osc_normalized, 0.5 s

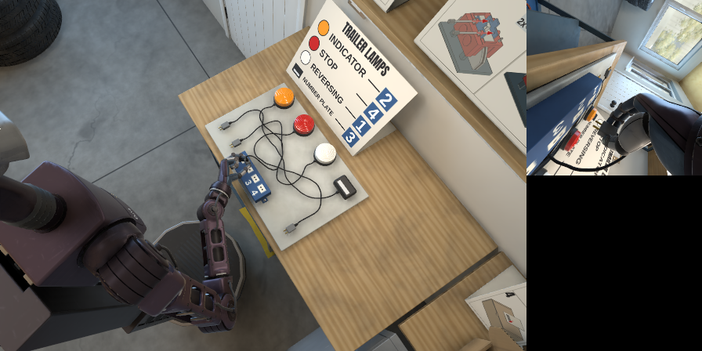R 434 -63 103, 92 -29 -26, 31 95 0, 15, tips 12 26 104, 20 53 105, 6 54 105, -9 36 47, -18 36 43. Base. Camera 212 -374 1056, 22 24 -94, 65 -76 -4

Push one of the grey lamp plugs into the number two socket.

[0.002, -0.003, -0.157, 0.021, -0.003, -0.002, 1.00, 0.000, 0.000, 0.000, 0.000, 0.000, 0.000, 0.000, 0.000, 0.000, 0.000, 0.000, 0.000, 0.000, 0.000, 0.000, 0.000, 0.000, 0.000]
